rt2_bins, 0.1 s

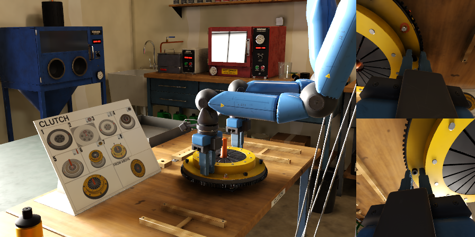R 340 -184 901, 0 0 -100, 57 82 0, 18. L 463 43 903, 0 0 -100, 68 73 0, 18. Base. Camera 516 1194 1343, 3 -97 -23, -100 -3 -1

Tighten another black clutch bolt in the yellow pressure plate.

0 127 127 128 128 128 107 255 128 129 128 128 128 107 255 128 128 128
